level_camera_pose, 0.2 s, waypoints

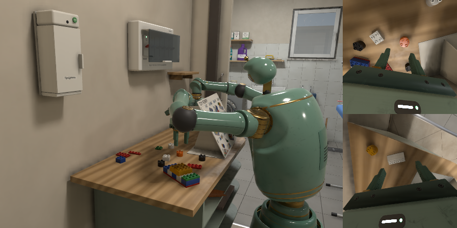R 170 359 1714, 1 100 -1, 99 -1 11, 81. L 55 380 1205, 0 100 -1, 78 1 62, 52. Base. Camera 1276, 0 20 98, 100 -2 0
R542590678501600499599499511081 L514595551500600499578501562052 B500500500

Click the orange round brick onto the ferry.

R538598678500600499599501512081 L513600557499600500578501563052
